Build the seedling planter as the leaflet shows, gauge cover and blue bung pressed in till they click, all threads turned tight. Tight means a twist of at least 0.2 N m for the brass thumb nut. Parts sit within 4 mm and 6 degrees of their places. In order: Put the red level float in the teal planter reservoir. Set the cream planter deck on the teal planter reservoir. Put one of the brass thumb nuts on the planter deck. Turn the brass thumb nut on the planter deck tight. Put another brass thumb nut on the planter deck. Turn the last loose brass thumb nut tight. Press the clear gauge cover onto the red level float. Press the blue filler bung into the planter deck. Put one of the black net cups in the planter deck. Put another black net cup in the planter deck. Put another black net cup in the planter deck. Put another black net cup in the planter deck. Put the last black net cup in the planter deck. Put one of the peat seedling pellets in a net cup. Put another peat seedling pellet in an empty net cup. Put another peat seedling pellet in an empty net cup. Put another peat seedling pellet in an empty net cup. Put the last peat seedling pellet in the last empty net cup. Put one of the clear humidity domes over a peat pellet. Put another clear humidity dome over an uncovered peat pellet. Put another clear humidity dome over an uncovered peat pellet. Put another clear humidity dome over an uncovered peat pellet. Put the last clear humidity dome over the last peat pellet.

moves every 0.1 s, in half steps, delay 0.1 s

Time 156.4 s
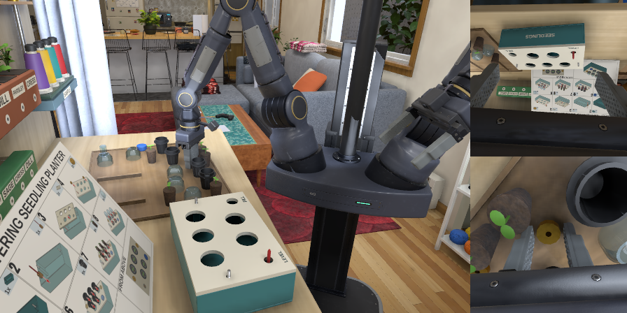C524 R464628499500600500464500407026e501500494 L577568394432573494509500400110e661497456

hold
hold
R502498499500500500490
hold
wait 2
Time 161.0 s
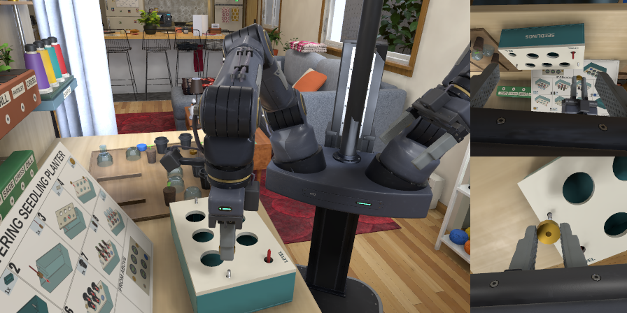C524 R499598356500600501506499600025e506528433 L577568394432573494509500400110e661497456

R501536504
R500520503
R500508503
hold
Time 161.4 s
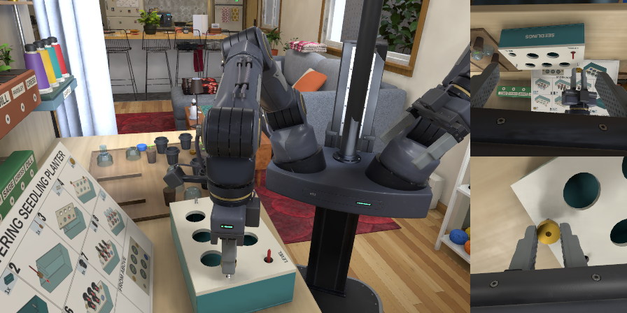C524 R499605356500600501506499600025e506529432 L577568393432573494509500400110e661497456

hold
hold
hold
R501496504
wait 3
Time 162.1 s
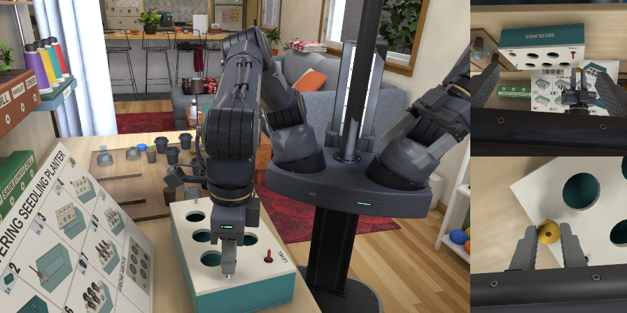C524 R499604356500600501506499600025e506529432 L577568394432573494509500400110e661497456

R498500501
R500502503
R500506503
R501508502
R500508503
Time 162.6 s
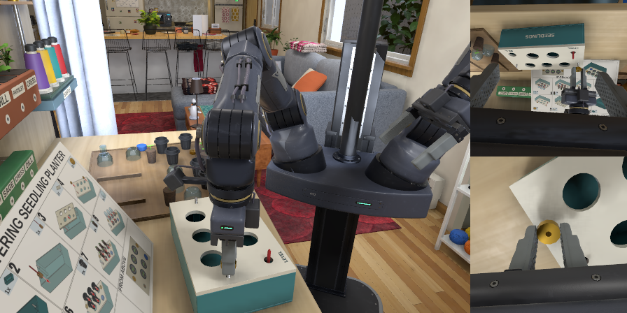C524 R499605356500600500506500600025e505529432 L577568394432573494509500400110e661497456

R500508503
R500508503
R500512503
R498508501
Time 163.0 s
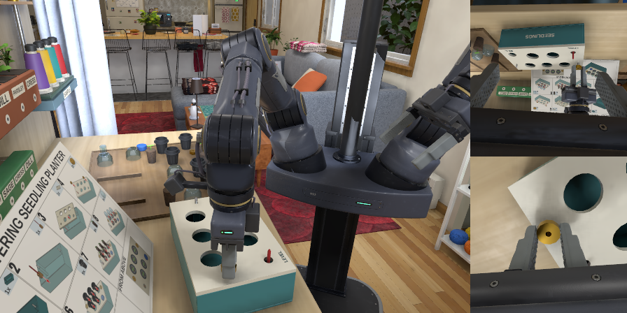C524 R499608356500600501506499600025e505530432 L577568393432573494509500400110e661497456

R500508503
R500506503
R500506503
R500498503
hold
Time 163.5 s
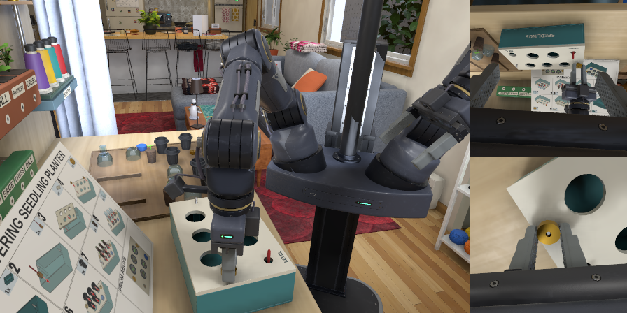C524 R499609356500600501506499600025e505530431 L577568393432573494509500400110e661497456

hold
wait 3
R500498503500544500500
R500498503498588501500
R500498503498610501500
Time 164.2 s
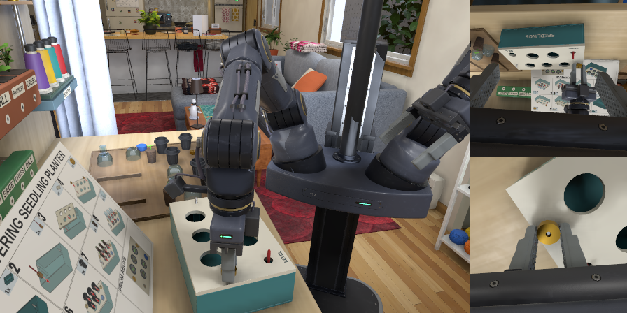C524 R499609356500600500526500597025e507529431 L577568393432573494509500400110e661497456

R500498503498608501500
R500498503500610500500
R501498504500612500500
R501498504501612502500
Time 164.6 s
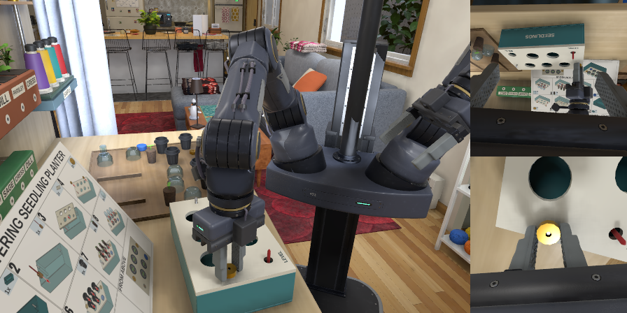C524 R499609356500600500581500559025e509528431 L577568393432573494509500400110e661497456

R501500504501612502500
R501500504501612502500
R501500504501610502500
R501500504501610502500
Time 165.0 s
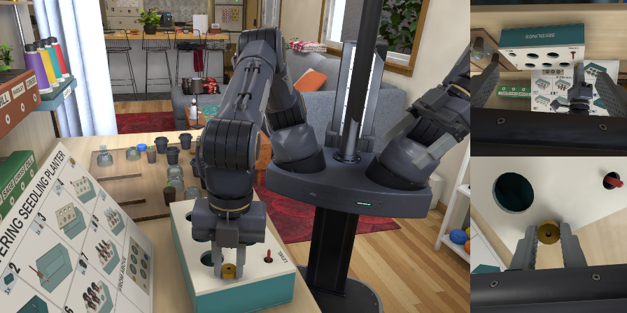C524 R499609356500600500597500474025e515527429 L577568393432573494509500400110e661497456

R502500506501610502500
R502500506501612502500
R504500505501612502500
R504500505500610500500
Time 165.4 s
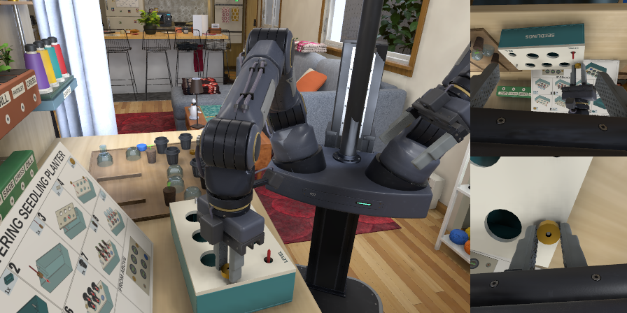C524 R498609356500600500558501419025e518527429 L577568393432573494509500400110e661497456

R504500505500610500500
R504500505500608500500
R503500503500610500500
R504500502500610500500
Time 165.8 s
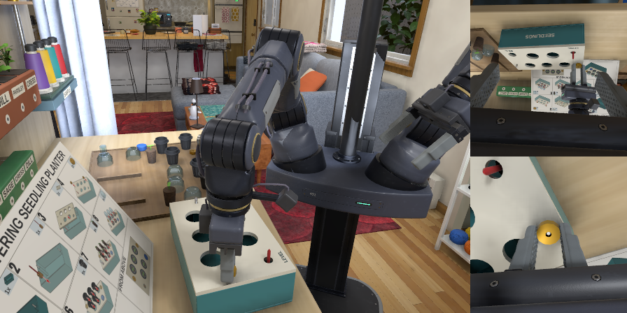C524 R498609356500600501475501403025e524527427 L577568393432573494509500400110e661497456

R504500502500612500500
R504500502500610500500
R504500502500602500510
R504500502500572500500
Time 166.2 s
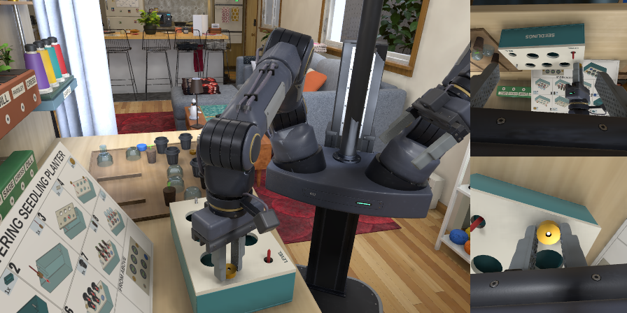C524 R499609356500600501413501450025e528529425 L577568394432573494509500400110e661497456

R503500500500532500500
R503500500500510500500
hold
R500498503
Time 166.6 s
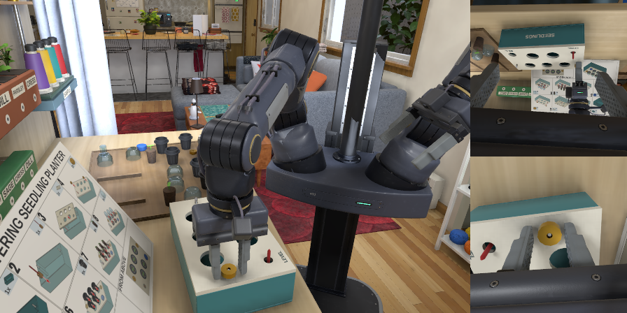C524 R499609356500600501404501472035e529529425 L577568393432573494509500400110e661497456

hold
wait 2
R500498503500456500500
R500498503500412500500
R500498503500390500500
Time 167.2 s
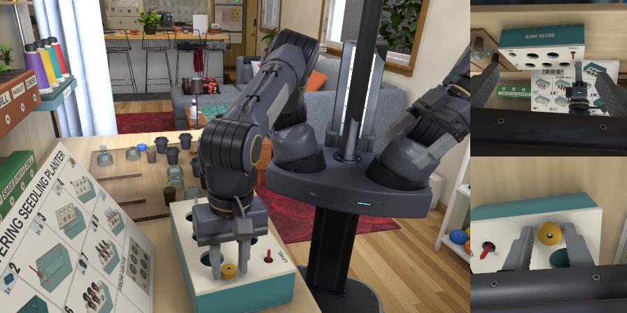C524 R499609356500600501407501463035e528529425 L577568393432573494509500400110e661497456

R500498503500390500500
R498500501499392498500
R498500501500390497500
R500498503502392499500
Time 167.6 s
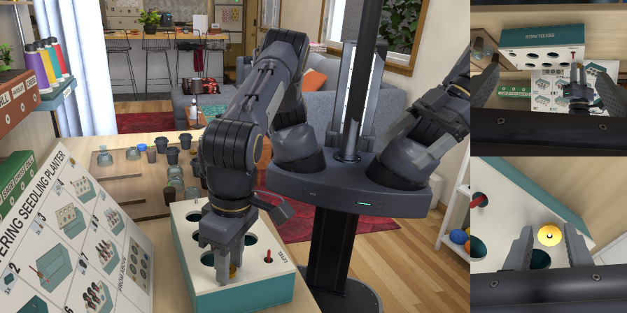C524 R499609356500600501470501405035e522528427 L577568393432573494509500400110e661497456

R500496503500392500500e487500503
R500498503500390500500
R500500503500390500500
R501500502500390500500
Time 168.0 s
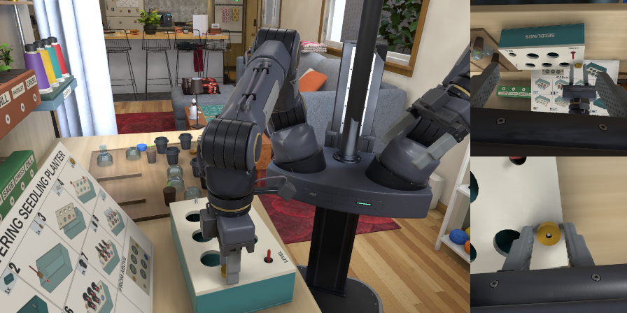C524 R499609356499600501536501407035e520527428 L577568394432573494509500400110e661498456

R500498503500392500500
R500498503500390500500
R500498503502388499500
R500498500502390499500
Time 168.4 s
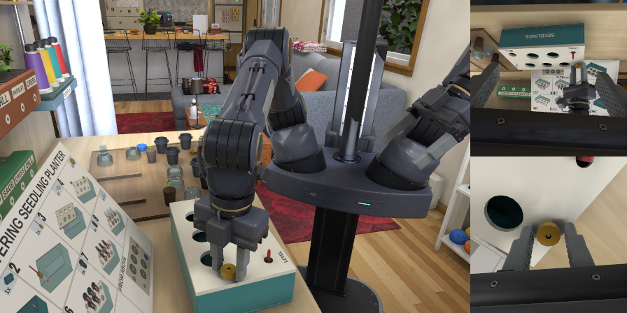C524 R499609356499600501595501468035e514527430 L577568393432573494509500400110e661498456

R500498500499390498500
R500500503499392498500
R500498503500392500500
R501498502500392500500
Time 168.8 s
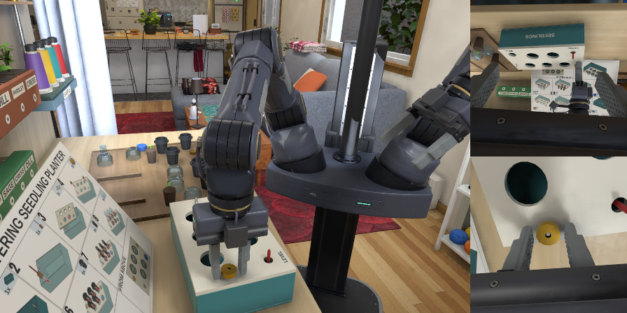C524 R499609356500600500593500536035e511528431 L577568393432573494509500400110e661498456

R501498502500390500500
R500498503500390500500
R500498503500392500500
R500498503500390500500
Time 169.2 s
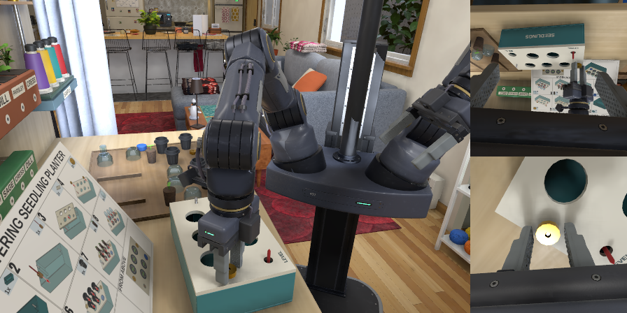C524 R499609356500600500533500595035e506530432 L577568393432573494509500400110e661498456

R500500503500390500500
R501500502500390500500
R501498502500392500500
R501498502499390498500
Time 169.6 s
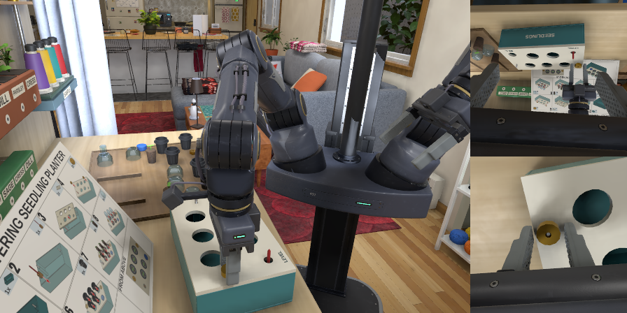C524 R499609356500600500457500590035e502531432 L577568394432573494509500400110e661498456

R500498503500396497485
R500500503502430499500
R500498503500468500500
hold
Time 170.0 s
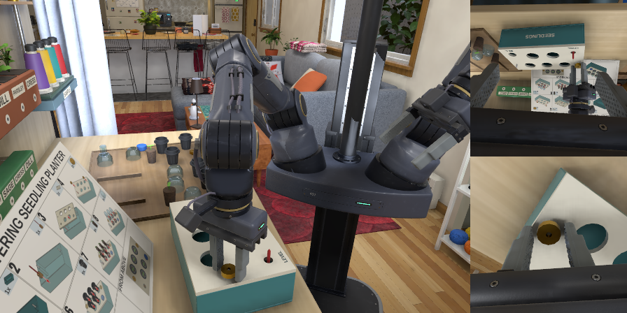C524 R499609356501600501413500550035e499533433 L577568393432573494509500400110e661498456

hold
R501498502500500500500
hold
R501498502500500500492
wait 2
R501498502500546500500
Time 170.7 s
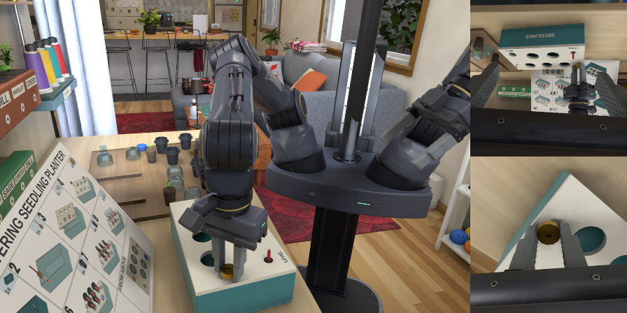C524 R499609356501600501412500548025e499533433 L577568394432573494509500400110e661498456

R501500502498592501500
R501500502498614501500
R501500502500614500500
R500500503500618500500
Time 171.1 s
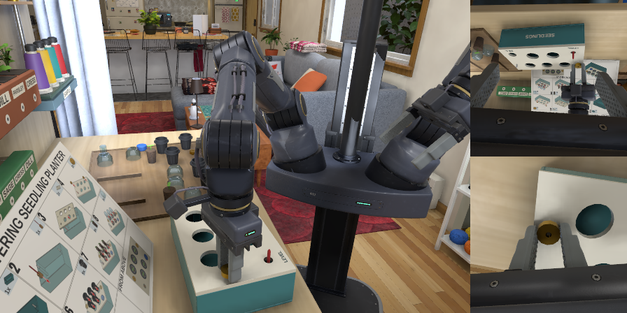C524 R499609356500600500465500594025e502531432 L577568394432573494509500400110e661497456

R500500503500618500500
R500500503501616502500
R500500503501614502500
R500500503500616500500
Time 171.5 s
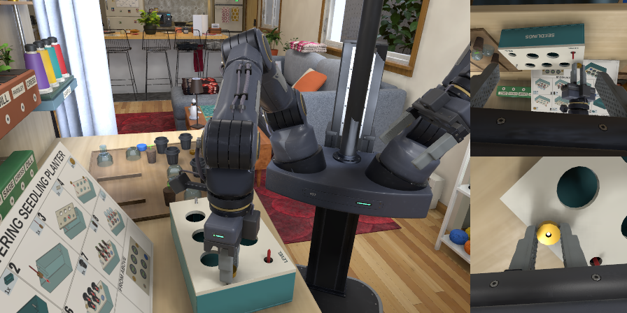C524 R499609356500600500536500593025e506529432 L577568393432573494509500400110e661498456

R500500503500616500500
R500500503500616500500
R501500504501616502500
R501500504501618502500
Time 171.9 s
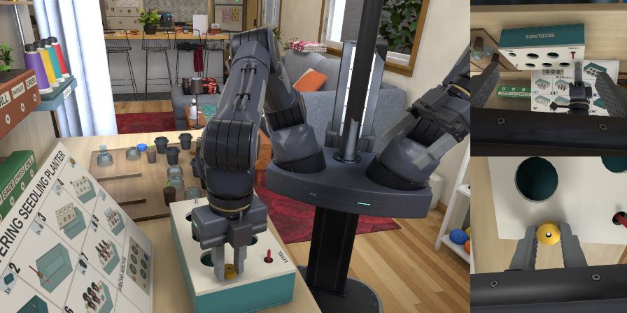C524 R499609356500600500593500536025e510528431 L577568393432573494509500400110e661498456

R501500504501616502500
R501500504501616502500
R501500504501616502500
R501500504501616502500
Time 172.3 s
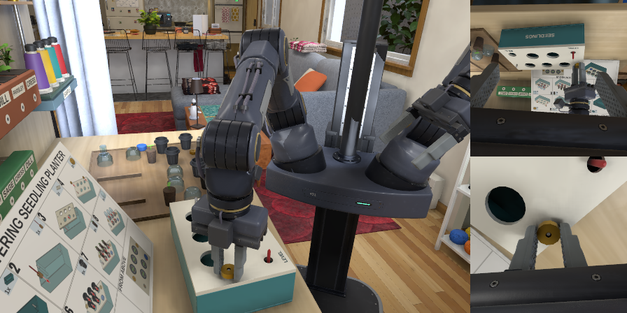C524 R499609356500600500585501447025e516527429 L577568393432573494509500400110e661498456

R501500504501618502500
R503500503501618502500
R503500503501614502500
R503500503500616500500
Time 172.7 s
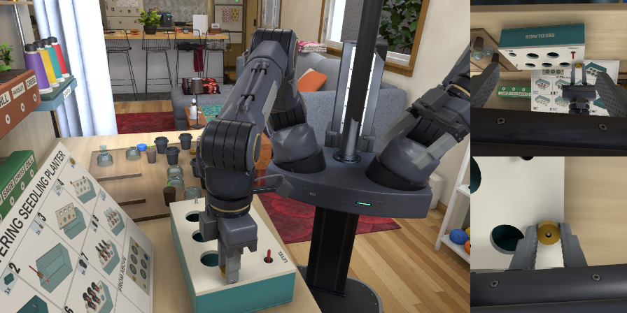C524 R498609356500600501517501401025e520528428 L577568394432573494509500400110e661498456

R503500503500616500500
R503500503500614500500
R503500503500614500500e529508488
R503500503500618500500
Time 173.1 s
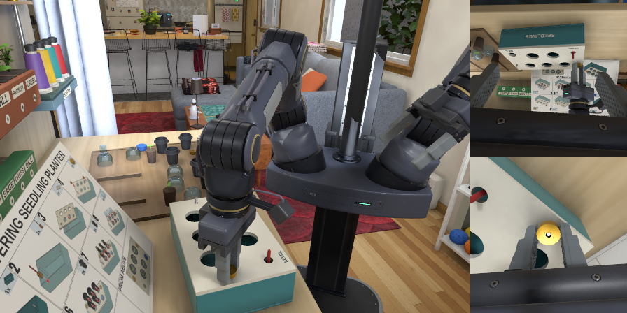C524 R499609356500600501439501421025e525528426 L577568394432573494509500400110e661498456

R503500503500608500510
R503500503500574500500
R501500502500534500500
hold
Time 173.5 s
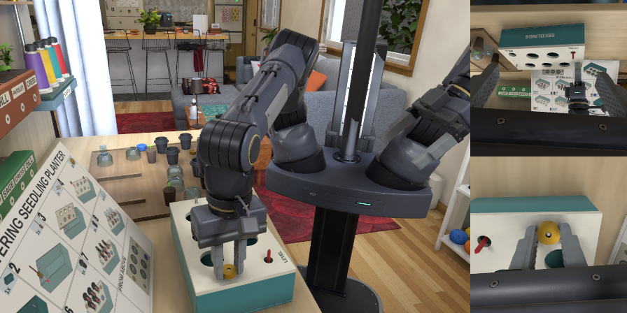C524 R499609356501600501407501464035e529529425 L577568393432573494509500400110e661498456

hold
R500498503
hold
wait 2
R500498503500456500500
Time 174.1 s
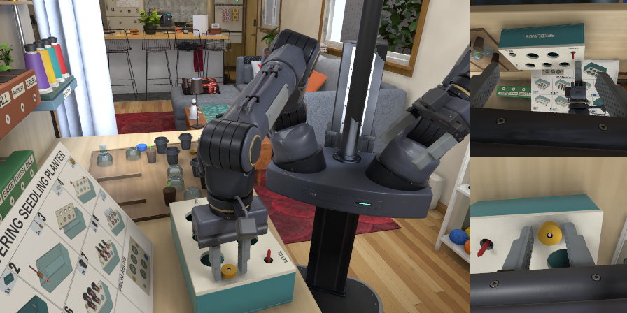C524 R499609356501600501406501465035e529529425 L577568393432573494509500400110e661498456

R500498503500414500500
R498498501500392500500
R498498501500392500500
R498498501500390500500
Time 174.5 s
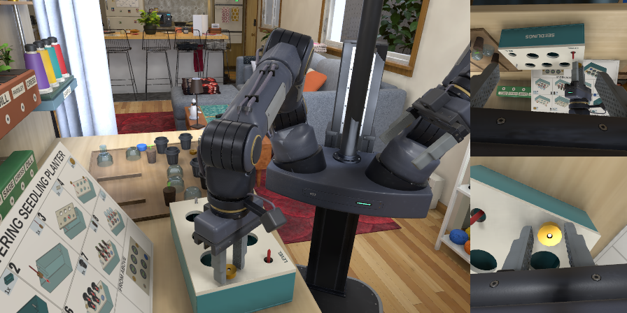C524 R499609356500600501449501414035e525528426 L577568393432573494509500400110e661498456

R501498502500390500500
R500500503500390500500
R500500503500392497500
R500498503502392499500
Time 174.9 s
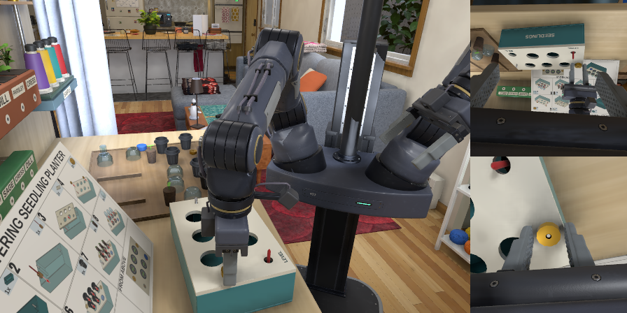C524 R499609356500600501525501403035e520528428 L577568394432573494509500400110e661498456

R500498503500392500500
R501498502500390500500
R500498503500390500500
R500498503500392500500
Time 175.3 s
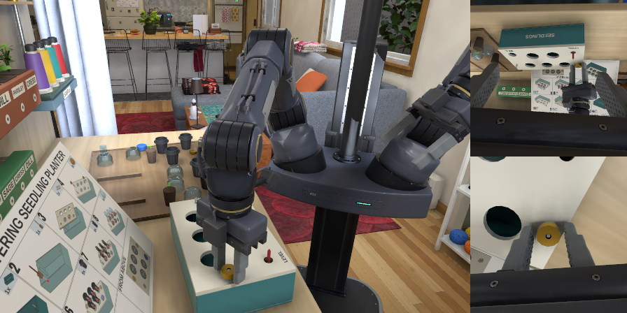C524 R499609356499600501586501448035e516527429 L577568393432573494509500400110e661498456

R500498503502390499500
R501500502502390499500
R501500502499390498500
R501498502499390498500
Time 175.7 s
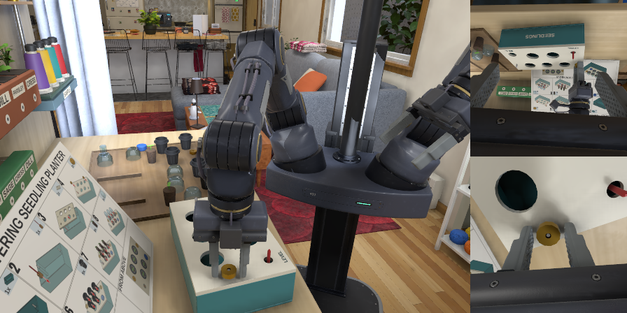C524 R499609356499600500597500524035e511528430 L577568393432573494509500400110e661498456

R498498501500392500500
R500498503500392500500
R500500503500390500500
R500498503500390500500
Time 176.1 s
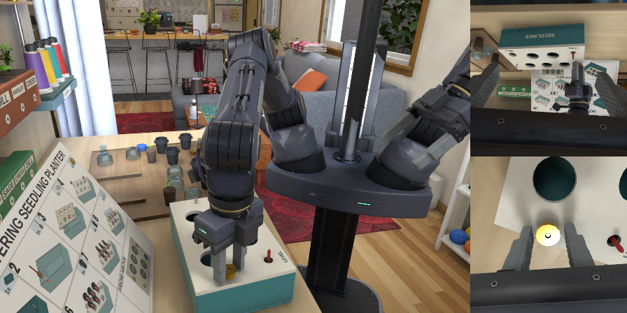C524 R499609356500600500560500580035e508529431 L577568393432573494509500400110e661498456

R501498502500390500500
R501498502500392500500
R501498502500392500500
R500498503502392499500
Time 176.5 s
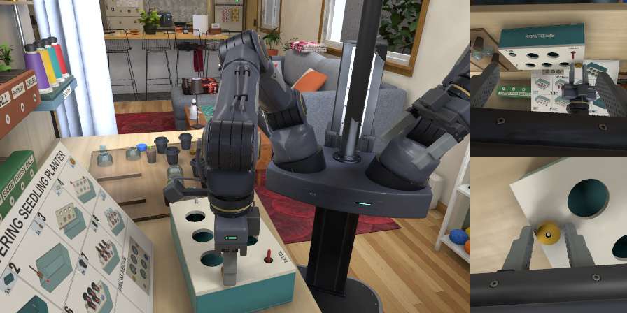C524 R499609356500600500477500597035e503531432 L577568393432573494509500400110e661498456

R500498503502392499500
R500500503499388498500
R501500502499394498485
R501498502500428500500
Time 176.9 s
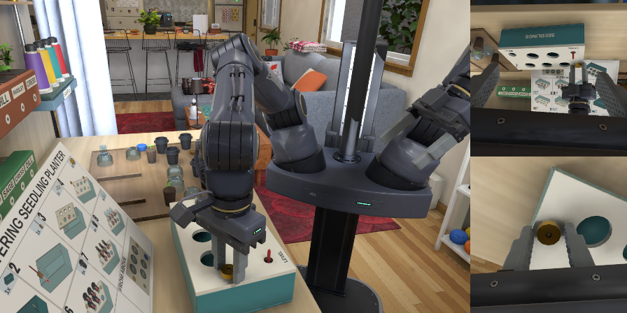C524 R499609356500600500421500561035e500532432 L577568393432573494509500400110e661498456

R501498502500468500500
hold
hold
R501500502500500500500
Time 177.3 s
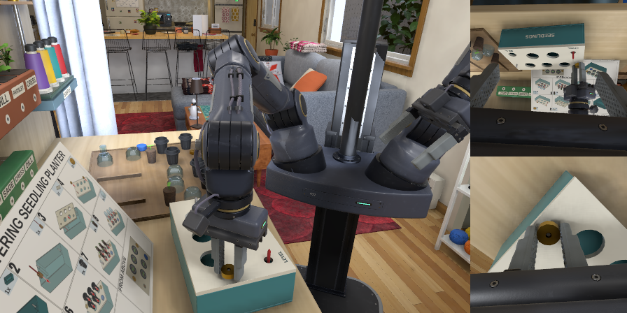C524 R499609356500600501409500541026e499533433 L577568394432573494509500400110e661498456

R501500502500500500492
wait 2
R501500502500544500500
R501500502500586500500
R501500502500610500500
R501500502498610501500
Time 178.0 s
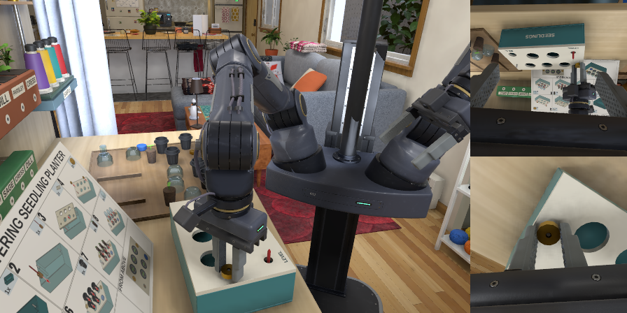C524 R499609356500600501431500572025e501532432 L577568394432573494509500400110e661498456

R501500502498610501500
R500500503500608500500
R500500503500610500500
R500500503500612500500
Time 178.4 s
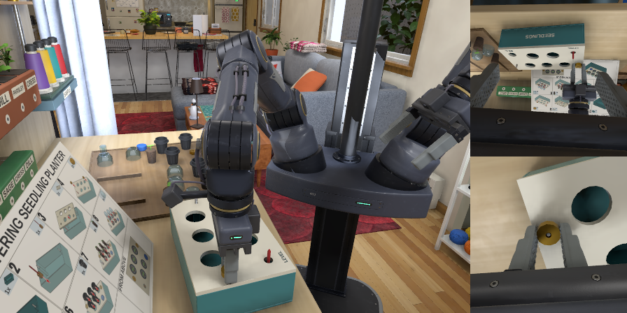C524 R499609356500600500502500600025e505530432 L577568393432573494509500400110e661498456

R500500503500610500500
R500500503500610500500
R500500503501608502500
R500500503501608502500
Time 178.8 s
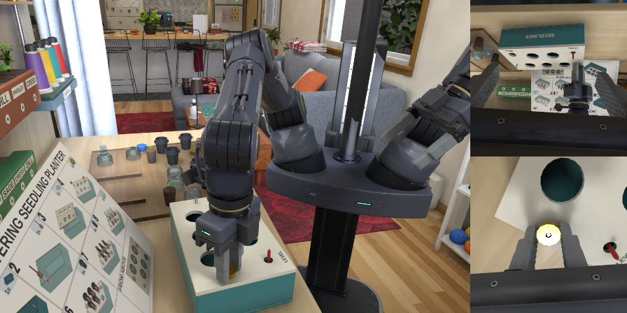C524 R499609356500600500572500569025e509529431 L577568393432573494509500400110e661498456

R500500503500608503500
R501500504498610501500
R501500504498610501500
R501500504501610502500
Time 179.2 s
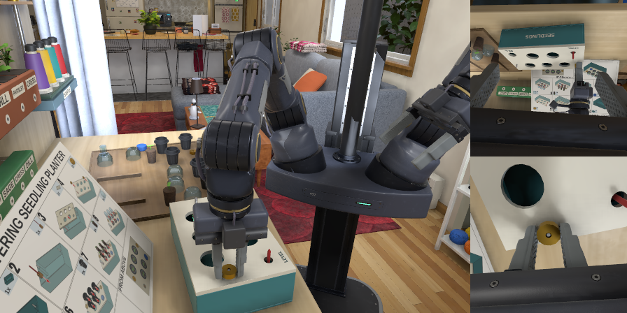C524 R499609356500600500600500499025e513527430 L577568393432573494509500400110e661498456

R501500504501610502500
R501500504500608500500
R501500504500610500500
R501500504500608500500
